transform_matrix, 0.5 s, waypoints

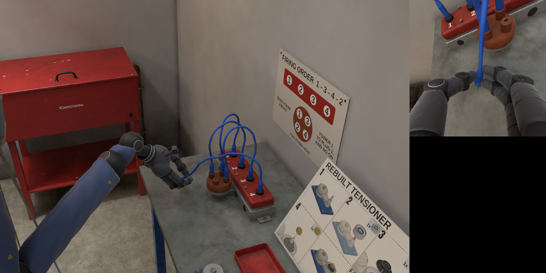R 687 -127 932, 69 6 -72, -32 -87 -37, 8, tips 0 -13 176, 15 17 178, -15 17 178. Base. Camera 231 -1244 1865, 36 76 -54, 90 -43 1
matrix: 0.655 -0.316 0.686 0.687 -0.481 -0.875 0.056 -0.127 0.583 -0.367 -0.725 0.932; gripper: 0.008; thumb: 0.000 -0.013 0.176; index: 0.015 0.017 0.178; middle: -0.015 0.017 0.178
base: 0.000 0.000 0.000

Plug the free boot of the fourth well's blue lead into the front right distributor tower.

matrix: 0.649 -0.210 0.731 0.694 -0.360 -0.932 0.052 -0.143 0.670 -0.296 -0.681 0.974; gripper: 0.000; thumb: 0.000 0.000 0.170; index: 0.015 0.007 0.174; middle: -0.015 0.007 0.174
